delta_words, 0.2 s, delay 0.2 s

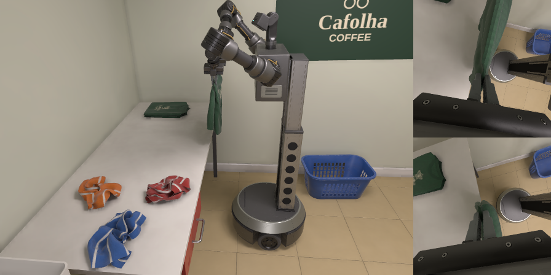R 51 498 1884, 1 94 34, 99 4 -12, 7. L 25 497 1674, 1 94 34, 99 4 -13, 7. Base. Camera 1723, -2 46 89, 100 4 0

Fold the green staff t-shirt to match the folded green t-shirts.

R right 0 tipaway 0 close 1 L near 1 tipaway 0 B500500500
